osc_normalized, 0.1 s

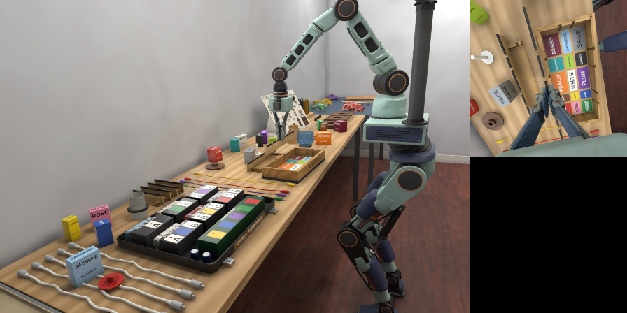R 451 194 901, 2 0 -100, -100 -3 -2, 3. Base. Camera -147 1508 1235, 53 -80 -28, -85 -53 -7

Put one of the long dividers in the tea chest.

[-0.146, 0.026, -0.033, 0.001, -0.005, -0.016, 1.00, 0.000, 0.000, 0.000]
